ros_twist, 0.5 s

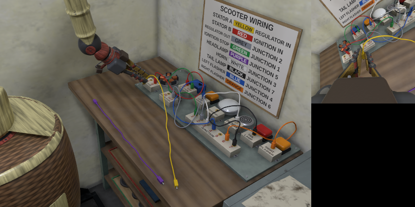R 146 -650 148, -24 -69 -68, -77 57 -30, 11. Base. Camera -707 133 806, 58 -59 -56, -71 -71 0

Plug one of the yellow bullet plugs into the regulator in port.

twist: {linear: {x: -0.046, y: -0.110, z: -0.026}, angular: {x: -0.34, y: 0.50, z: 0.34}}
gripper: {position: 0.000}
cmd_vel: {linear: {x: 0.000, y: 0.000}, angular: {z: 0.000}}
